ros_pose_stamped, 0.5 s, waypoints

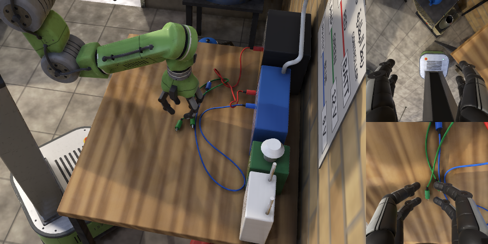R 314 -402 55, 4 3 -100, 56 -83 0, 26, tips 18 -20 147, 18 21 146, -18 21 146, -18 -21 146. L 370 117 137, 0 0 -100, 0 -100 0, 126, tips 18 74 147, 18 -74 147, -18 -74 147, -18 74 147. Base. Camera -70 -1006 934, 33 51 -80, 83 -56 -1
right_pose: {position: {x: 0.3136, y: -0.4024, z: 0.0550}, orientation: {x: -0.956, y: -0.291, z: -0.025, w: 0.009}}
right_gripper: {position: 0.0256}
right_thumb: {thumb_x: 0.0184, thumb_y: -0.0204, thumb_z: 0.1468}
right_index: {index_x: 0.0184, index_y: 0.0212, index_z: 0.1462}
right_middle: {middle_x: -0.0184, middle_y: 0.0211, middle_z: 0.1464}
right_ring: {ring_x: -0.0184, ring_y: -0.0208, ring_z: 0.1465}
left_pose: {position: {x: 0.3703, y: 0.1172, z: 0.1375}, orientation: {x: -1.000, y: 0.000, z: 0.001, w: 0.000}}
left_gripper: {position: 0.1261}
left_thumb: {thumb_x: 0.0184, thumb_y: 0.0740, thumb_z: 0.1466}
left_index: {index_x: 0.0184, index_y: -0.0741, index_z: 0.1465}
left_middle: {middle_x: -0.0184, middle_y: -0.0741, middle_z: 0.1465}
left_ring: {ring_x: -0.0184, ring_y: 0.0741, ring_z: 0.1465}
base: {forward: 0.0000, left: 0.0000, turn_left: 0.000}

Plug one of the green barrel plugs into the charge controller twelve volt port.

right_pose: {position: {x: 0.3140, y: -0.4051, z: 0.0207}, orientation: {x: -0.967, y: -0.252, z: -0.041, w: 0.009}}
right_gripper: {position: 0.0189}
right_thumb: {thumb_x: 0.0184, thumb_y: -0.0192, thumb_z: 0.1468}
right_index: {index_x: 0.0184, index_y: 0.0192, index_z: 0.1463}
right_middle: {middle_x: -0.0184, middle_y: 0.0191, middle_z: 0.1465}
right_ring: {ring_x: -0.0184, ring_y: -0.0188, ring_z: 0.1466}
left_pose: {position: {x: 0.3702, y: 0.1172, z: 0.1375}, orientation: {x: -1.000, y: 0.000, z: 0.001, w: 0.000}}
